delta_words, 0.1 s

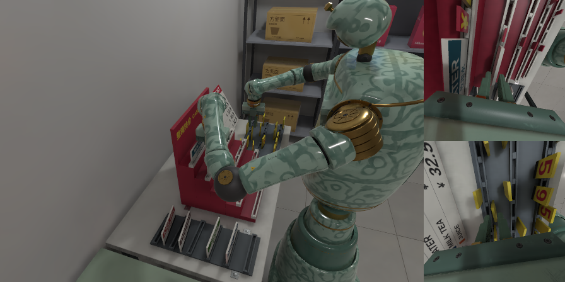R 189 736 1177, 1 100 -1, 98 -1 -21, 16. L -15 605 758, 0 100 0, 95 0 -32, 16. Base. Camera 824, -2 58 82, 100 3 0

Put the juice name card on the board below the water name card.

R down 18 tipaway 0 L right 0 tipaway 0 open 3 B500500500
